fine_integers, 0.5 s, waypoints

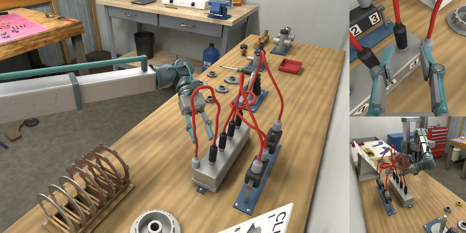R 552 -686 969, -70 -55 -46, -62 79 -1, 36. Base. Camera -3 -822 1438, 76 30 -58, 37 -93 0
55216,-68599,96899,6707,-19621,4251,3587,0,0,0

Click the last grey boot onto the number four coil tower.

52278,-66556,95667,6154,-21261,3833,3536,6,1,-1
